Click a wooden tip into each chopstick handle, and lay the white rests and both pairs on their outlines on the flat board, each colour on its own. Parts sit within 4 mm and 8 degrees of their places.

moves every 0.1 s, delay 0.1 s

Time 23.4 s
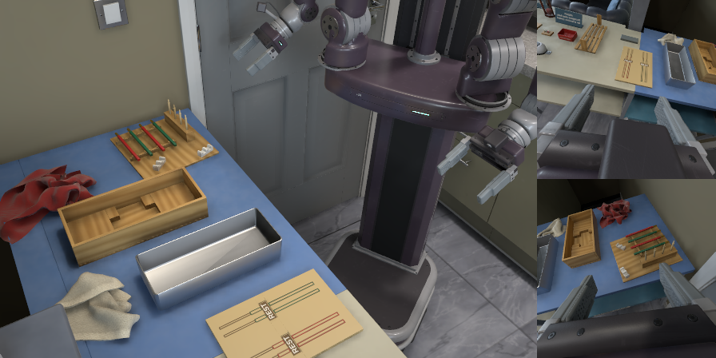C541 R482681583424556467461501592094e534581593 L597676447425546452446498584094e638582488

hold
B505500500
B517500501
B533499502
B546499503
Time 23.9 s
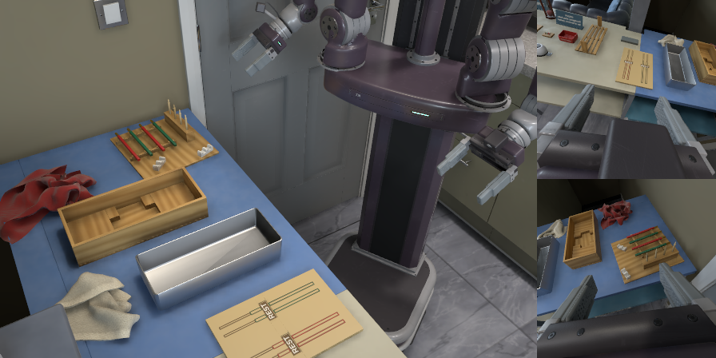C541 R480680581424555466461502592094e533581591 L596676445425546452445499584094e637582485

B553499504
B552500504
B544500503
B530500502
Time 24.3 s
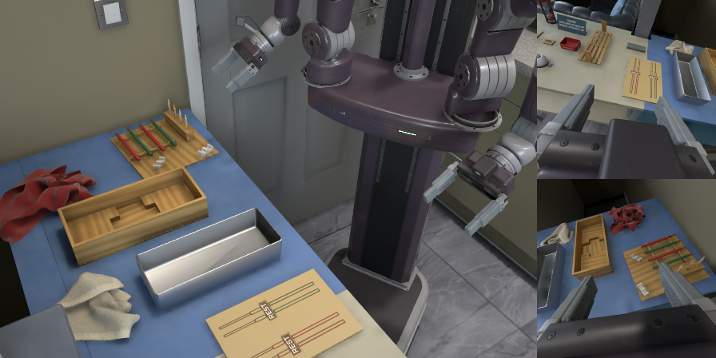C541 R467681559425556466459501591094e521581572 L584677424426547452445498583094e627582468

B513499501
hold
hold
hold
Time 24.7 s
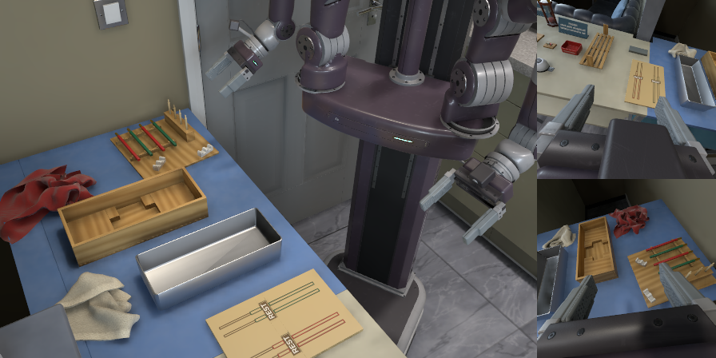C541 R465681556425556466459501591094e517581566 L582676421426546451444498583094e623582462

hold
hold
hold
hold
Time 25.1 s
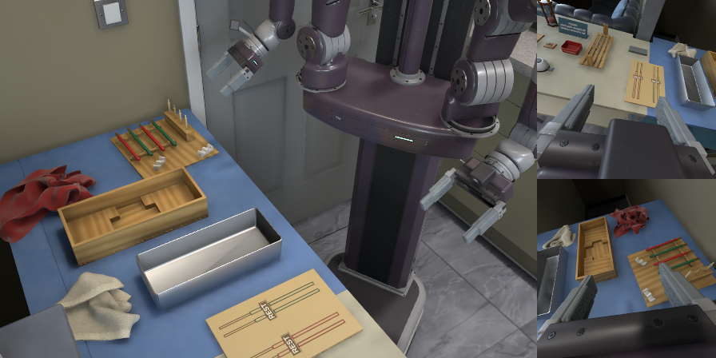C541 R465681555425556466459501591094e517581566 L582676420426547451444498583094e623582462

hold
hold
hold
R496507501501499499460
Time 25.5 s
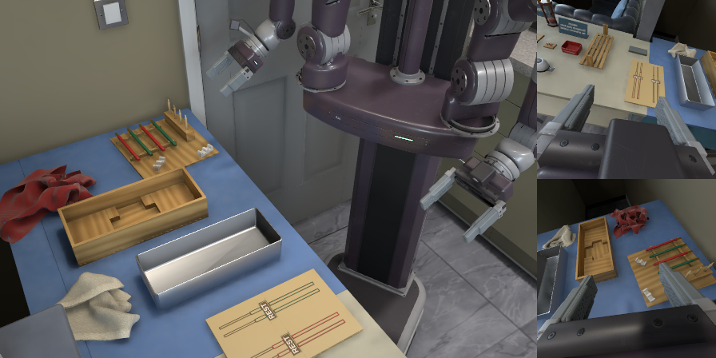C541 R465681555425556466459501591094e517581566 L582676421426546451444498583094e623582462

R491517503502497498460
R485531506504492495466
R481542508507487491500
R479548509509483488500
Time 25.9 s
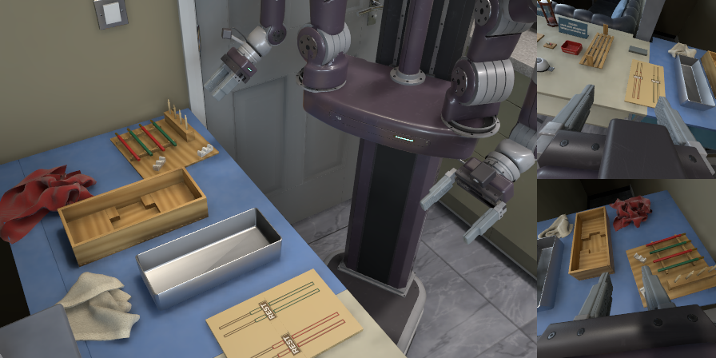C541 R460690557431561462452500588042e511585570 L582676420426546451444498583094e623582462

R479550509510482488500
R483551509510483488500
R488549507509485489500
R493539505507490493500
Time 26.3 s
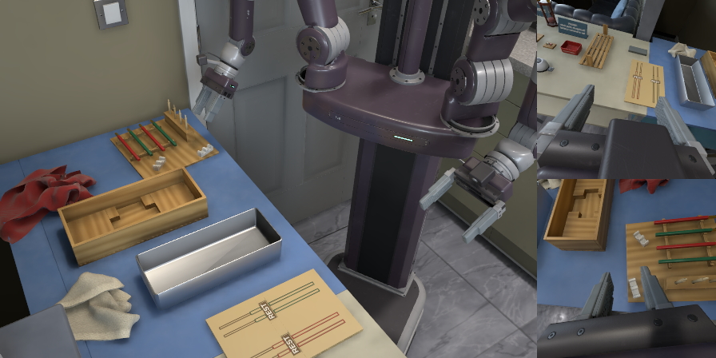C541 R452712560454577456431500572042e493598577 L582676421426546451444498583094e623582462

R498528503504495497500
R502515501
R502504500
hold
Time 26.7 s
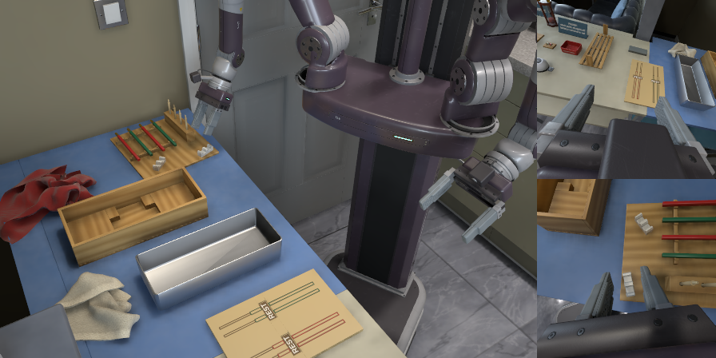C541 R451722561460581456426500567042e486608579 L582676421426546451444498583094e623582462

hold
hold
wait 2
R500498500
hold
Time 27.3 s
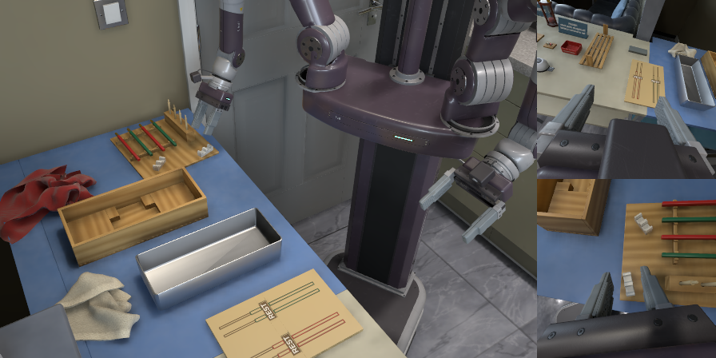C541 R451722561460581456426500567042e486608579 L582676421426546451444498583094e623582462

hold
hold
R501507498500499500500
R501515496
R501520496499498500500
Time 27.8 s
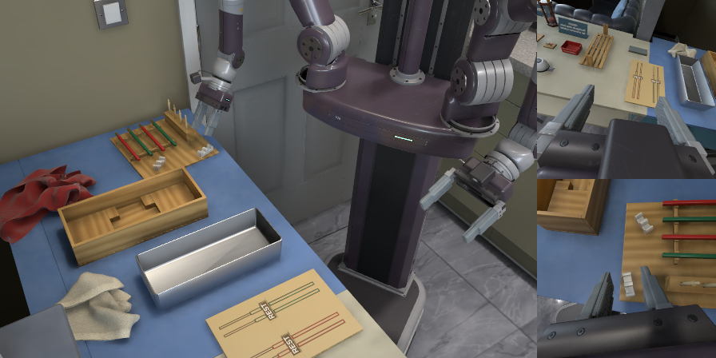C541 R451724561461581456426500567042e486608579 L582676421426546451444498583094e623582462

R501521497
R501522498500499500500
R501520499
R501516500
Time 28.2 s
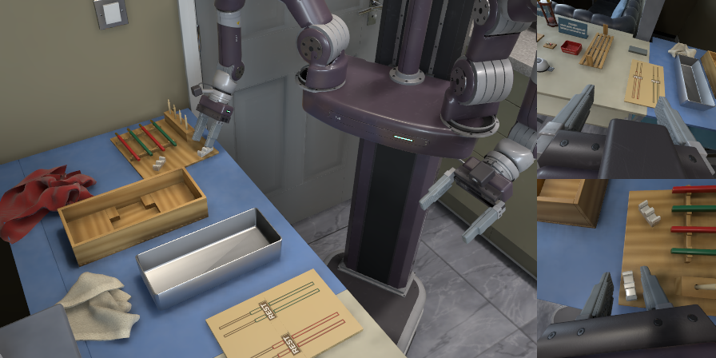C541 R451733559462580454424501565042e482617580 L582676421426546451444498583094e623582462

R500511500500500500483
R501508500
R500505500
R501503500
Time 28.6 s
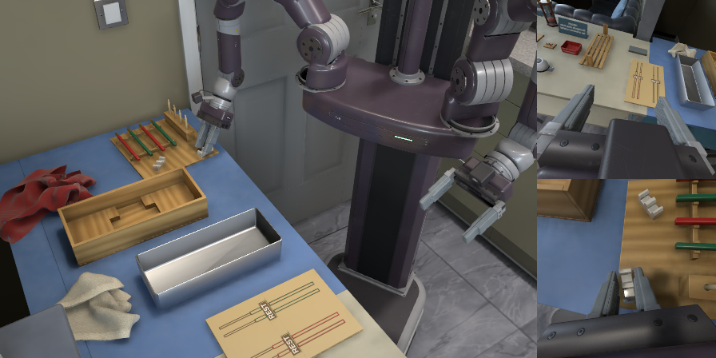C541 R451738560462580454424501565025e481623581 L582676421426546451444498583094e623582462

hold
hold
R500499500500500500475
hold
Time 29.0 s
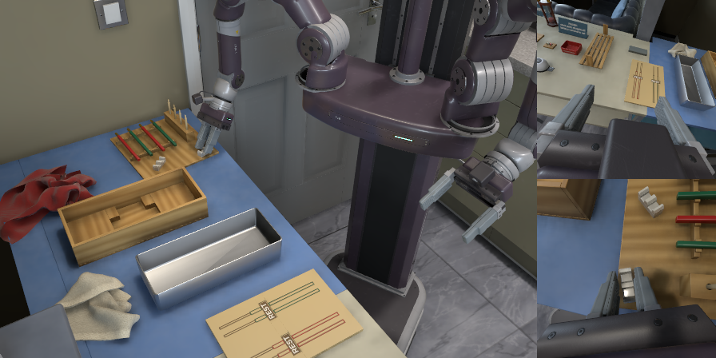C541 R451739560462580454424501565025e481624581 L582676421426546451444498583094e623582462

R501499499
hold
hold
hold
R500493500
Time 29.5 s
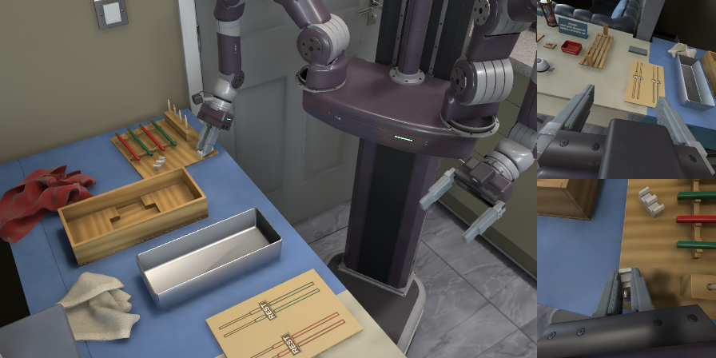C541 R451739559462580454424501565017e481624581 L582676421426546451444498583094e623582462

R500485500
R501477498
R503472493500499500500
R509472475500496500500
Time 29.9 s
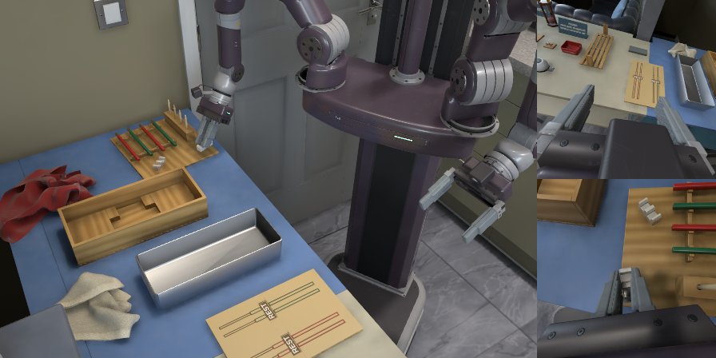C541 R451732559462581455424501565018e482618580 L582676421426546451444498583094e623582462

R515476455500493500500
R519483442500488500500
R521490437499485500500
R522494436499483500500
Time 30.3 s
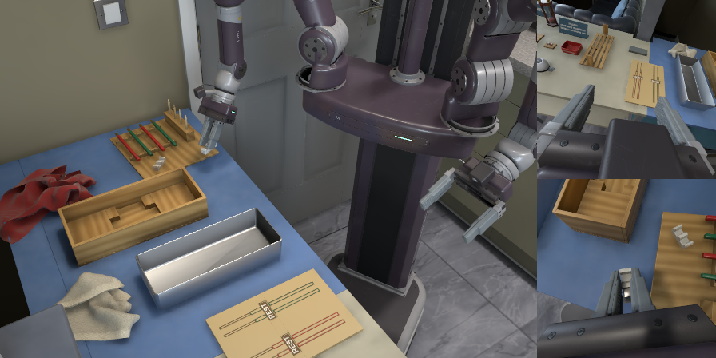C541 R458723537469581450415500553017e483607564 L582676420426546451444498583094e623582462

R522495437499483500500
R522496437499482500500
R523497437499482500500e498499451
R523498437499483500500e501500450
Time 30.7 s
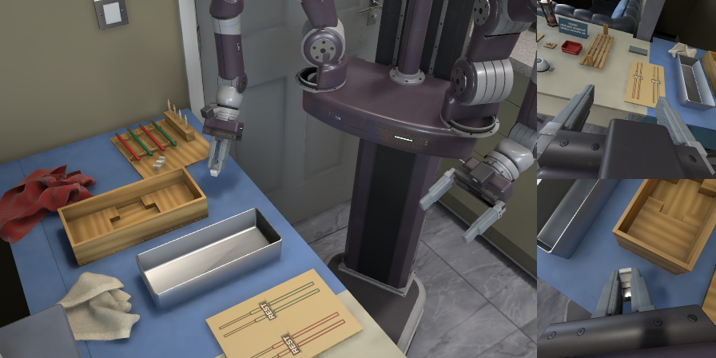C541 R467722510482581444405500530017e483606543 L582676421426546451444498583094e623582462

R523499438499483500500e505501451
R522499438499483500500e509502452
R522499438499482500500e511502452
R522499438499482500500e512503455
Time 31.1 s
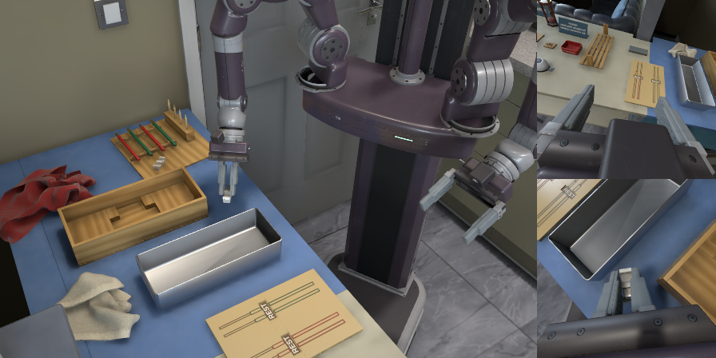C541 R475721487495581442400500510017e486606527 L582676420426547451444498583094e623582462

R522500439499483500500e512504457
R522500439499483500500e512506458
R522500438499483500500e512507460
R522500439499483500500e511509460 Le500500500
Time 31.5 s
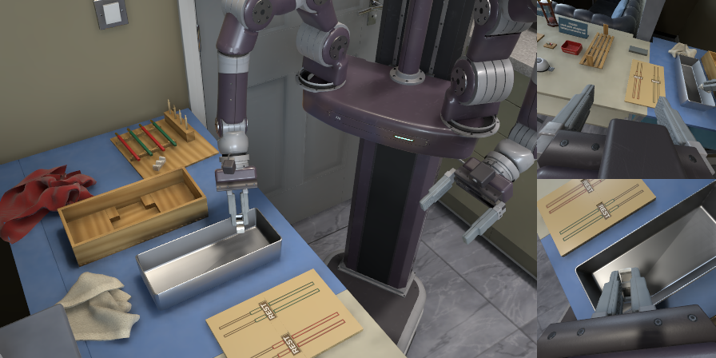C541 R486722458511581443402500482017e492608504 L582676420426547451444498583094e623582462

R522501439499483500500
R521502439499483500500
R521503440499484500500
R520506442499487500500
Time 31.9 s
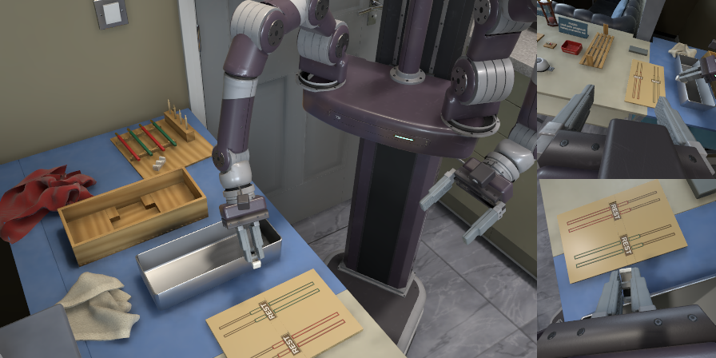C541 R495723432525581447409500458017e497613489 L582677420426547451444498583094e623582462

R518510446499491500500
R512516462499495500500
R506519480
R502513493
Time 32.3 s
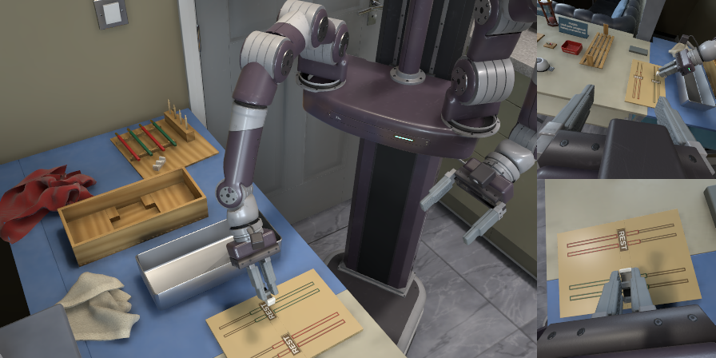C541 R500728416529581450413501450017e500621480 L582677420426547451444498583094e623582462

hold
hold
hold
hold
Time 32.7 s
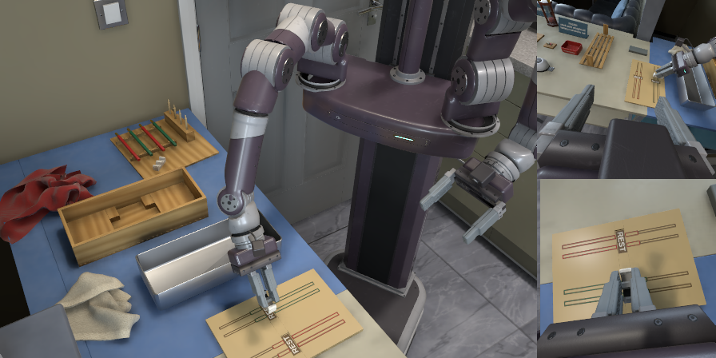C541 R501730415529581449413500451017e500625479 L582676420426546451444498583094e623582462

hold
hold
R499500502
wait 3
R501506503
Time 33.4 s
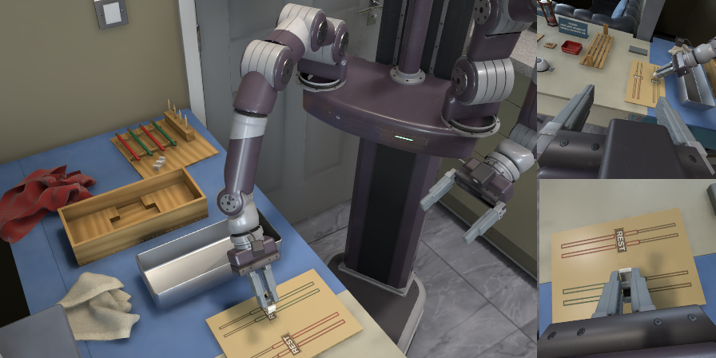C541 R500731416529581449413500451017e500626479 L582676420426546451444498583094e623582462

R502513505
R502515505
R501513503
R500510502
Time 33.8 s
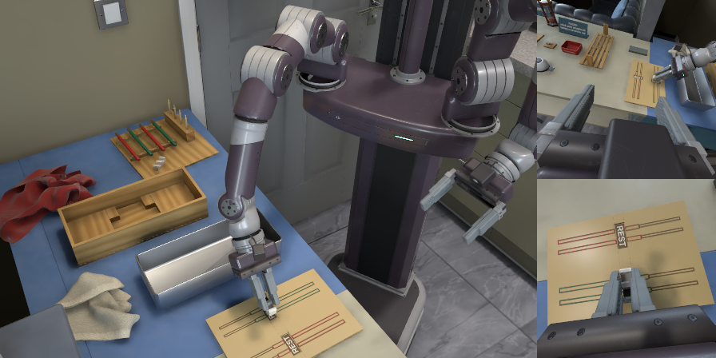C541 R501735417529581449413500451017e500629478 L582676420426546451444498583094e623582462

R500506501
R500504501
R500503501
hold
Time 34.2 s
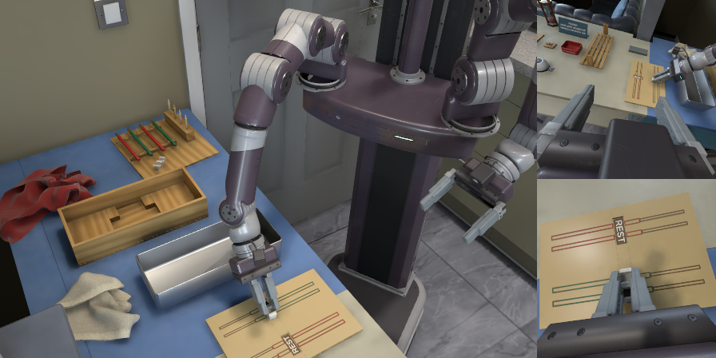C541 R501739417529581449413500451017e500632478 L582676420426546451444498583094e623582462

R500502501 L500499501
hold
hold
R500500501
R500498501
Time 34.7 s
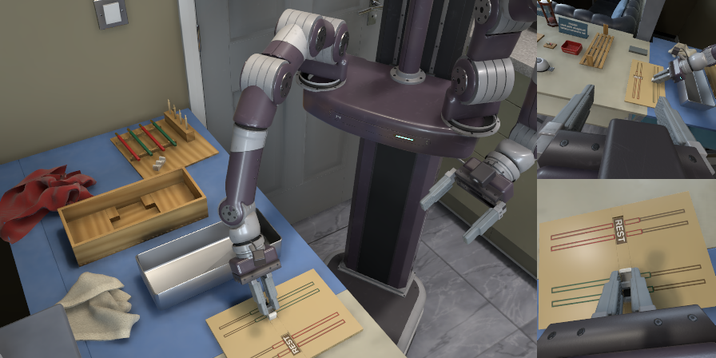C541 R501739417529581449413500451017e500633478 L582676420426546451444498583094e623582462

hold
R501498502
hold
hold
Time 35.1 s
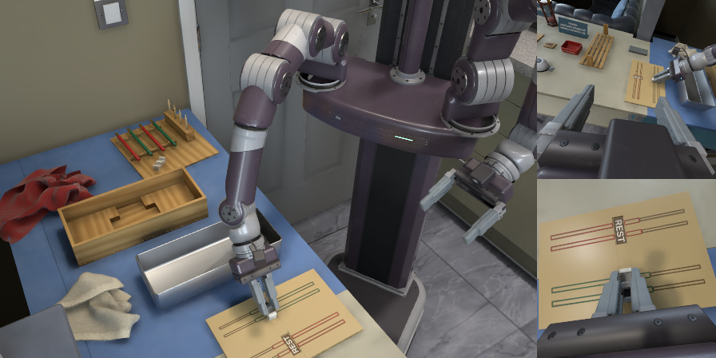C541 R501739417529581449413500451017e500632478 L582676420426547451444498583094e623582462

R500501501
R500502501
R500502501
hold
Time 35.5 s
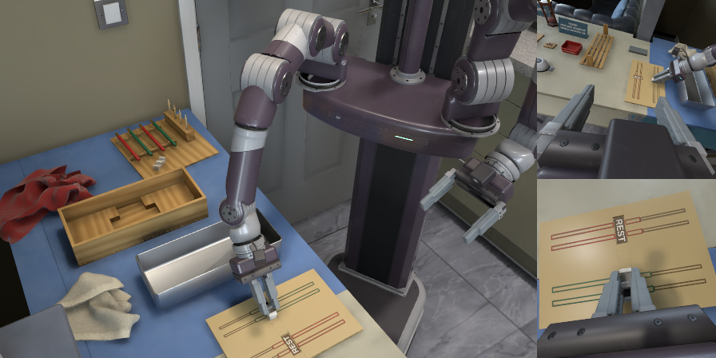C541 R501739417529581449413500451017e500632478 L582676420426546451444498583094e623582462

hold
hold
R500500501
R500498501
hold
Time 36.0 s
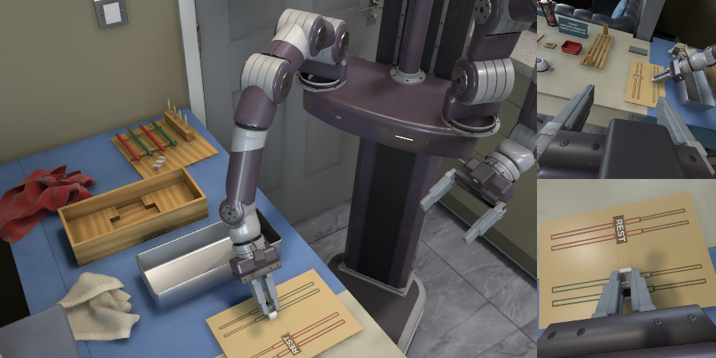C541 R501739417529581449413500451017e500633478 L582676420426546451444498583094e623582462

hold
hold
hold
R500501501
R500502501
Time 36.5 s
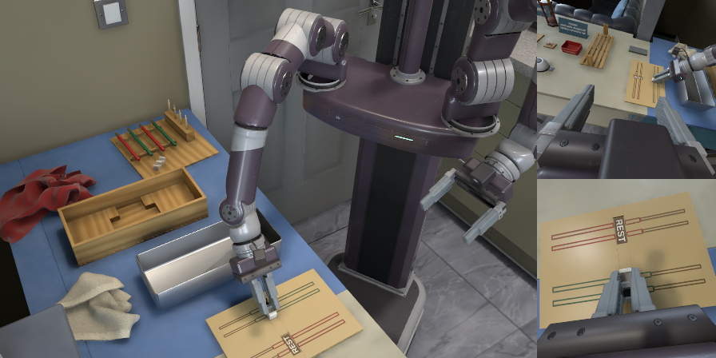C541 R501739417529581449413500451017e500632478 L582676420426546451444498583094e623582462

hold
R500502501
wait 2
R500500501
R500498501
hold
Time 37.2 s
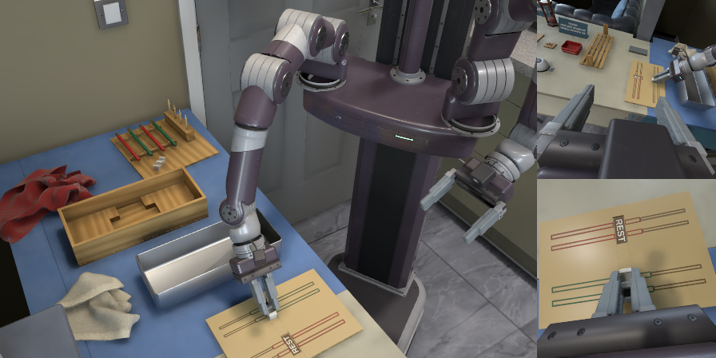C541 R501739417529581449413500451017e500632478 L582676420426546451444498583094e623582462

hold
hold
hold
R500501501
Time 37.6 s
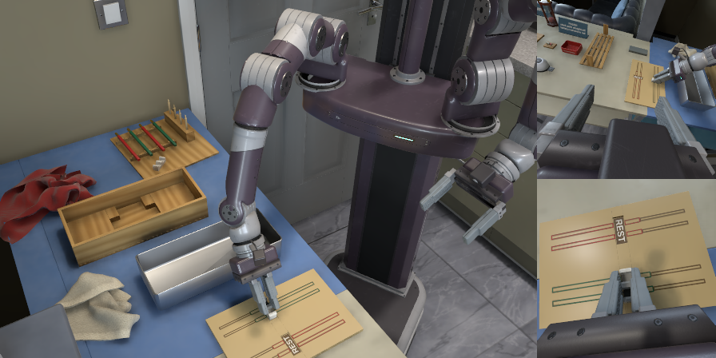C541 R501739417529581449413500451017e500632478 L582676420426546451444498583094e623582462

R499502501
hold
R500502501
hold
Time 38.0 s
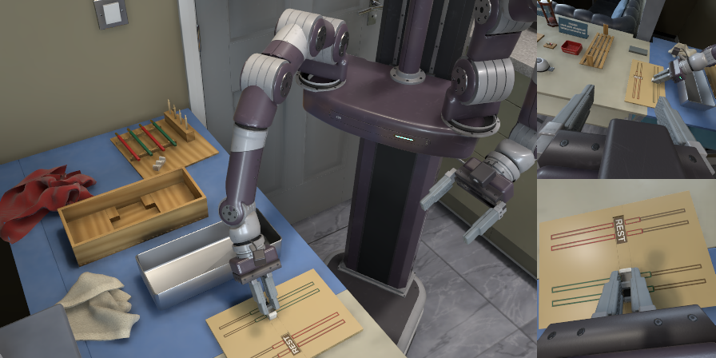C541 R501739417529581449413500451017e500633478 L582676420426546451444498583094e623582462

hold
R500500501
R500498501
hold
R500498500
hold
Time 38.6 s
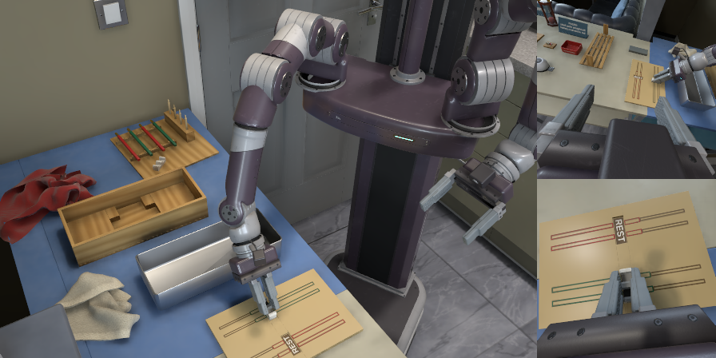C541 R501739417529581449413500451017e500632478 L582676420426547451444498583094e623582462

hold
R501501501
R500502501
R500501501
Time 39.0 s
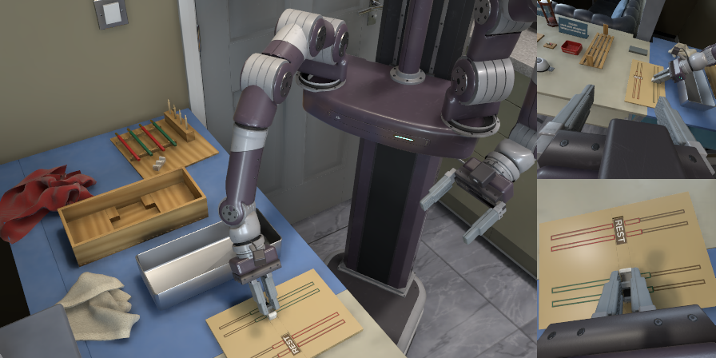C541 R501739417529581449413500451017e500633478 L582676420426546451444498583094e623582462

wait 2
R500500501
R500498501
hold
R499498501
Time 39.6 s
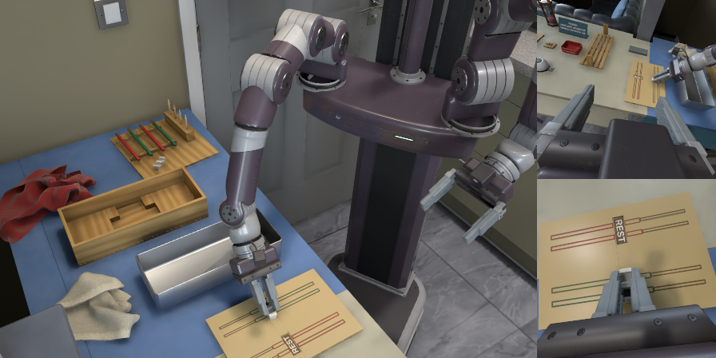C541 R501739417529581449413500451017e500633478 L582676420426546451444498583094e623582462

hold
hold
R500501501
R500502501
hold
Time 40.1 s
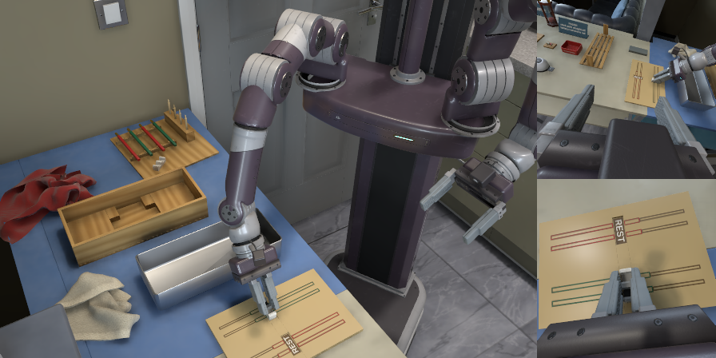C541 R501739417529581449413500450017e500633478 L582676420426546451444498583094e623582462

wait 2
R500500501
R500498501
R501498501
R501498502
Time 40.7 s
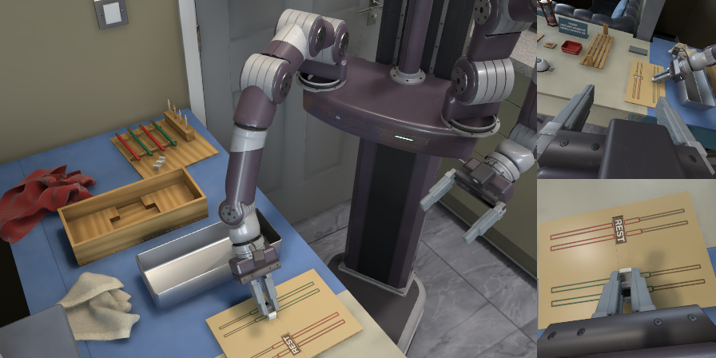C541 R501739417529581449413500451017e500633478 L582676420426546451444498583094e623582462

R501499502
hold
R501501501
R500502501
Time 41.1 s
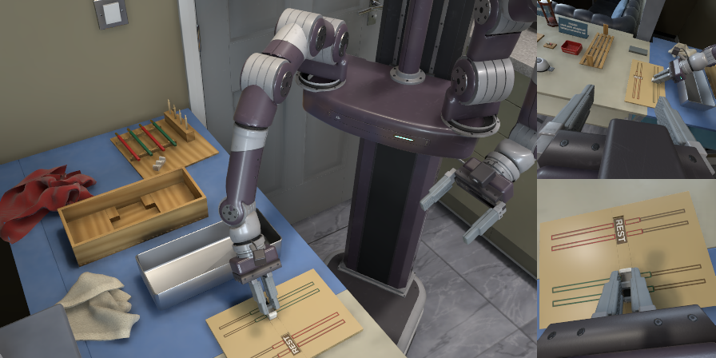C541 R501739417529581449413500451017e500632478 L582676420426546451444498583094e623582462

hold
hold
hold
R500501501500499500510
R500501501500499500509
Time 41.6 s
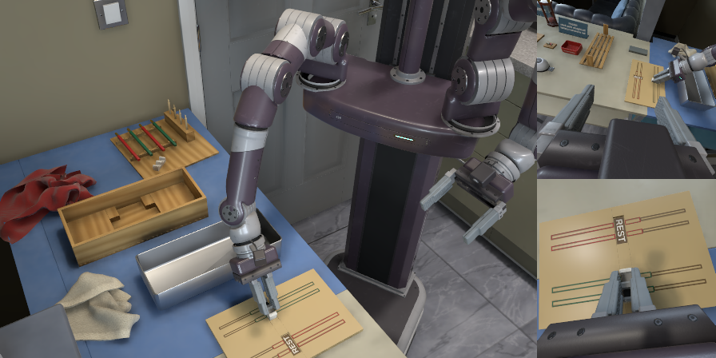C541 R501739417529581449413500450017e500633478 L582676420426546451444498583094e623582462

hold
R500499501
R500498501
R500493501
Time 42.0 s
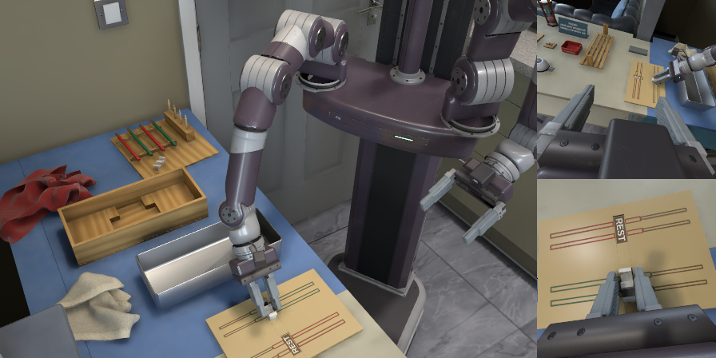C541 R501740417530581449414500450026e500633478 L582676420426547451444498583094e623582462

R500486501
R500477502
R497472506500501500506
R488472522500503500500
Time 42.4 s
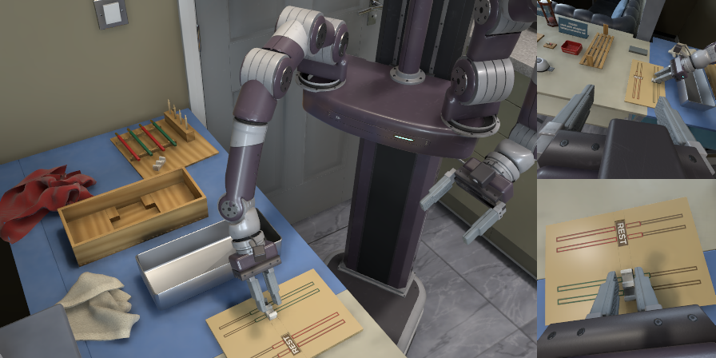C541 R501733417529581449413500450026e500625480 L582676420426546451444498583094e623582462

R477476539500504500500
R470482550500507500500
R467488554500509499500
R466493555500510499500
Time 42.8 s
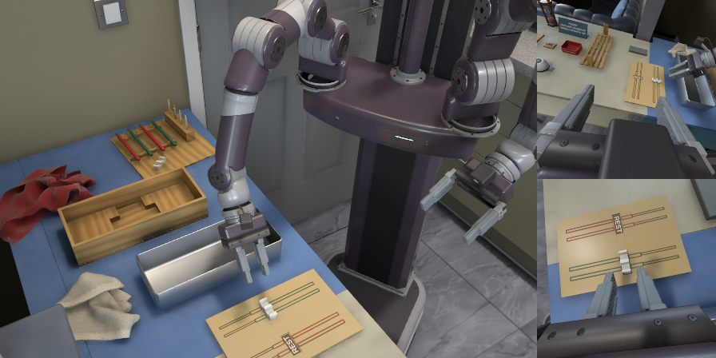C541 R492724430526581447410499456032e495616488 L582676420426546451444498583094e623582462

R466495555500510500500
R466496556500510500500
R466497556500511500500
R465498556500511500500
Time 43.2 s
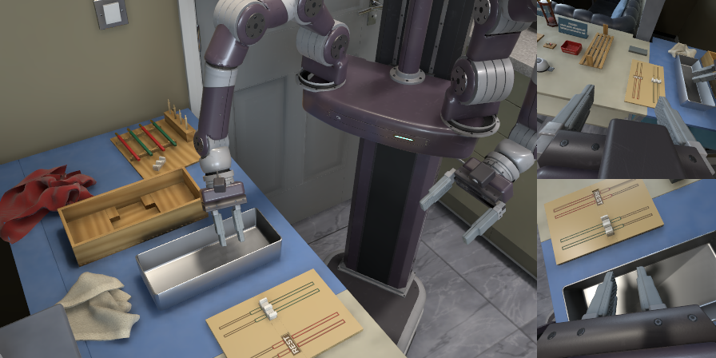C541 R476722456517580442404500471032e484610507 L582676420426546451444498583094e623582462

R466498556500510500500
R465498556500510500500
R466499556500511500500
R465499556500511500500
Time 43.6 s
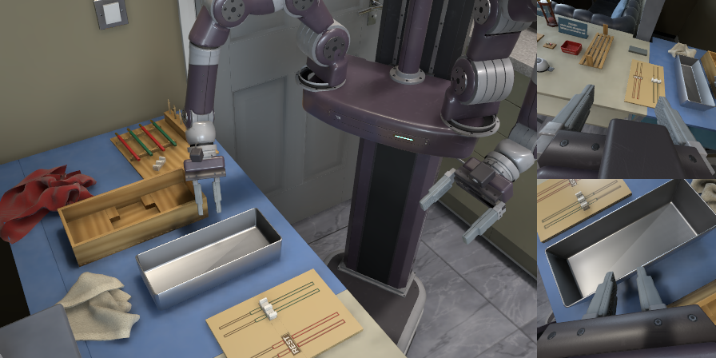C541 R463721476509579440401500484032e477609520 L582676420426546451444498583094e623582462

R465499556500511500500
R465499556500511500500
R466500556500511500500
R465500556500511500500
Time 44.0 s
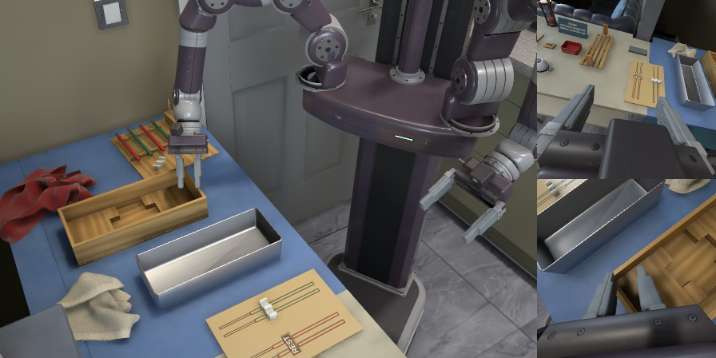C541 R447720502499579438400500502032e470610542 L582676420426546451444498583094e623582462

R465500556500511500500
R465501556500511500500
R465501556500510500500
R466503555500508500500
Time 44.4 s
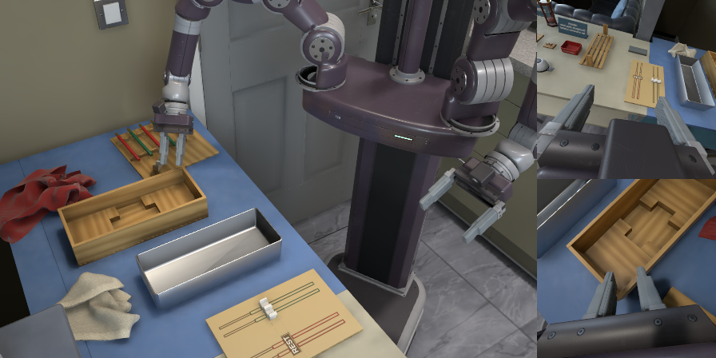C541 R434720522491578438401500516032e468612555 L582676420426546451444498583094e623582462

R469505551501506501500
R478511538501504501500
R487514524
R494510511
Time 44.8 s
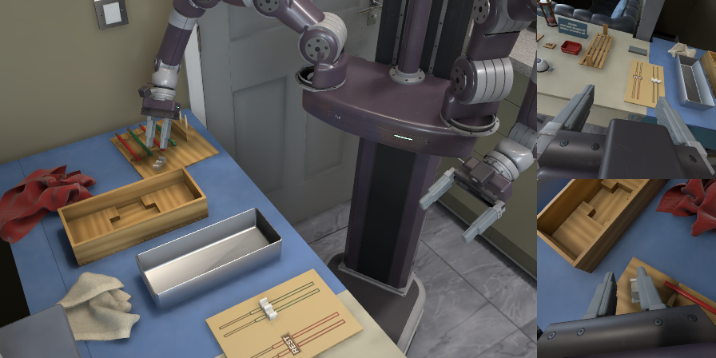C541 R421723542485578439403500524032e466620567 L582676421426546451444498583094e623582462

R498504503
hold
R501499500
hold
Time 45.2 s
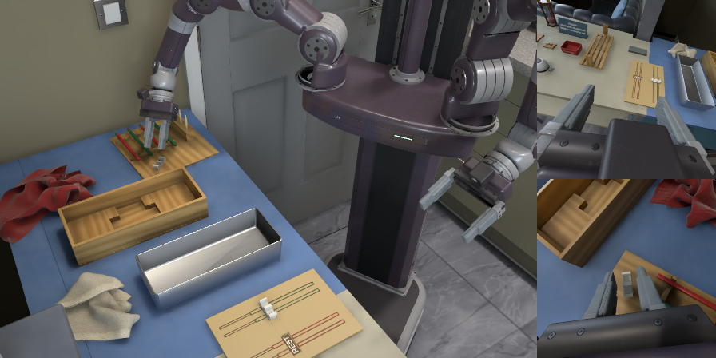C541 R419726545485578439403500525032e465623568 L582676420426546451444498583094e623582462

hold
hold
R502498500
hold
hold
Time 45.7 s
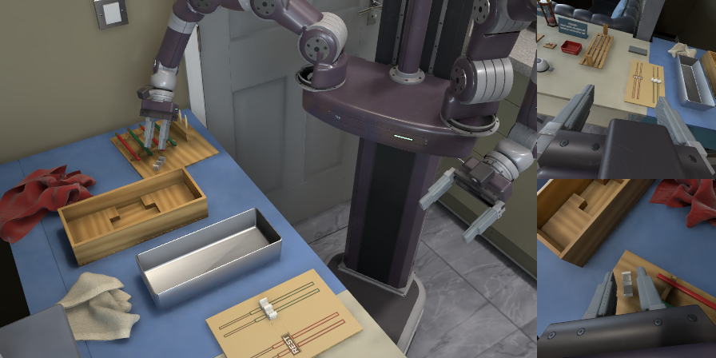C541 R420726545485578440403500525032e465623568 L582676421426546451444498583094e623582462

hold
R501508497500504500500
R502516494500507500500
R503520494500505500500
R502520497500503500500
